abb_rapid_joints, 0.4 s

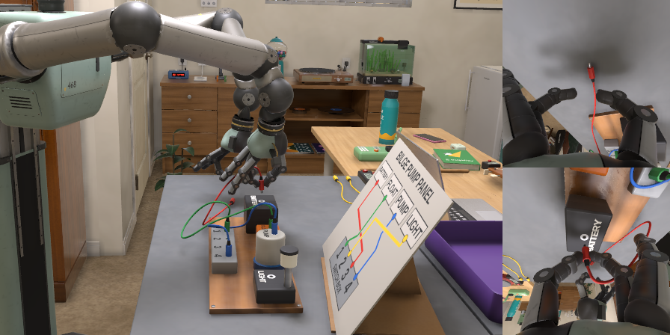R joints 105 8 -120 65 -60 43 -60, 609 -9 129, -18 29 -94, -84 -54 0, 6, tips 0 -13 144, 23 77 145, 0 11 146, -23 89 140. L joints 103 34 -116 104 -69 15 -29, 480 158 65, -15 -7 -99, 98 -15 -13, 26, tips 0 23 128, 23 -102 129, 0 -21 130, -23 -102 129. Torso joints 696. Base. Camera 953 -1317 551, -26 92 -28, 96 28 3
T_ROB_R: MoveAbsJ [105.4,8.1,-119.9,64.8,-59.6,43.0,-59.5], vmax, fine, tool0;
T_ROB_R: g_MoveTo 5.5;
T_ROB_R: Set_thumb [0.0,-12.5,143.9];
T_ROB_R: Set_index [23.0,77.5,145.5];
T_ROB_R: Set_middle [0.0,10.7,146.2];
T_ROB_R: Set_ring [-23.0,88.7,140.2];
T_ROB_L: MoveAbsJ [103.4,33.5,-115.7,104.4,-68.7,15.4,-28.5], vmax, fine, tool0;
T_ROB_L: g_MoveTo 26.0;
T_ROB_L: Set_thumb [0.0,23.0,128.4];
T_ROB_L: Set_index [23.0,-102.5,129.4];
T_ROB_L: Set_middle [0.0,-20.7,130.4];
T_ROB_L: Set_ring [-23.0,-102.5,128.9];
Set_torso [695.8];
Set_base [0.0,0.0,0.0];

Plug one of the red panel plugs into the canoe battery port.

T_ROB_R: MoveAbsJ [105.4,8.1,-119.8,64.9,-59.6,42.9,-59.5], vmax, fine, tool0;
T_ROB_R: g_MoveTo 0.0;
T_ROB_R: Set_thumb [0.0,16.8,126.5];
T_ROB_R: Set_index [23.0,78.2,144.8];
T_ROB_R: Set_middle [0.0,-33.3,112.3];
T_ROB_R: Set_ring [-23.0,89.7,139.6];
T_ROB_L: MoveAbsJ [101.0,31.3,-118.5,104.6,-68.0,9.9,-24.4], vmax, fine, tool0;
T_ROB_L: g_MoveTo 26.4;
T_ROB_L: Set_index [23.0,-102.5,129.6];
T_ROB_L: Set_middle [0.0,-20.3,130.6];
T_ROB_L: Set_ring [-23.0,-102.5,128.8];
Set_base [0.2,0.0,0.0];
